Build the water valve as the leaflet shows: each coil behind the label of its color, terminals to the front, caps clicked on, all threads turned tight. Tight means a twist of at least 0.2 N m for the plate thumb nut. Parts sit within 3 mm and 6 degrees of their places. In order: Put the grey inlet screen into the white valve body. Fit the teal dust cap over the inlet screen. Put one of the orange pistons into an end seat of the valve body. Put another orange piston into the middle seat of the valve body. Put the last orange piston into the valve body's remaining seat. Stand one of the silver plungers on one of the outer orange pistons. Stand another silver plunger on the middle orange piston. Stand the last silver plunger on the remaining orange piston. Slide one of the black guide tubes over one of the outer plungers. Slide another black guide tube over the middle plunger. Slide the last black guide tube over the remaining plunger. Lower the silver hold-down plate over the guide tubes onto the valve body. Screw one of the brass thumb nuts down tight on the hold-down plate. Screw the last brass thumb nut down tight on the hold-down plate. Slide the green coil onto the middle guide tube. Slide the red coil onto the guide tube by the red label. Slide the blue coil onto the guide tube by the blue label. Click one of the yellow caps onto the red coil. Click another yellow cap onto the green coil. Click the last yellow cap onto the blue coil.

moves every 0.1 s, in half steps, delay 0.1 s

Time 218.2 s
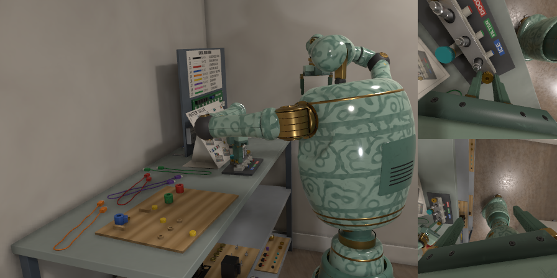C514 R625558661500600499600500493110e692527657 L529625634501600500535499406027e497569569

L500500498500434500500
L502498499500398500500
L502498500500392500500
L500498500500392500500
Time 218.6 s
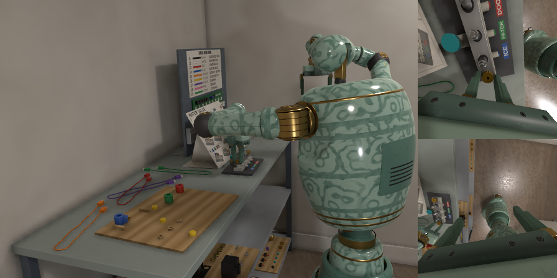C514 R625558661500600499600500493110e692527657 L529625634500600500573500431031e497567569

L500498500500392498500
L500498498500392498500
L500498498499392498500
L502498499499392498500
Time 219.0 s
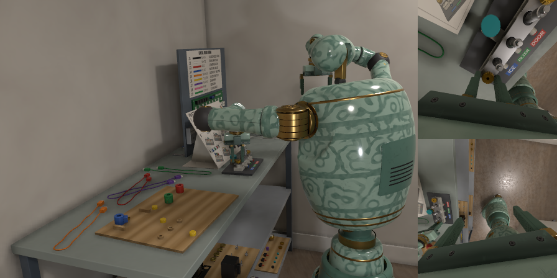C514 R625558661500600499600500493110e692527657 L529625634499600500600500507031e497561570

L502500500500408498470
L500500500500484500500
L500500498500564500500
L500500498500602500500
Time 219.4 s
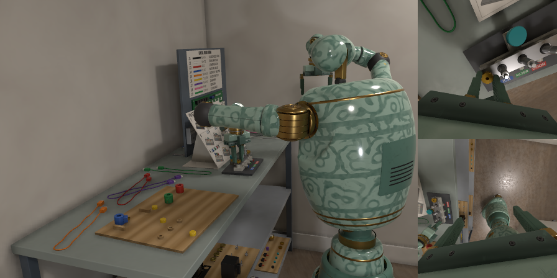C514 R625558661500600499600500493110e692527657 L529625634500600500592500540025e498558570

L499500498501608502500
L499500498501610502500
L499500498500608502500
L498498500500608502500
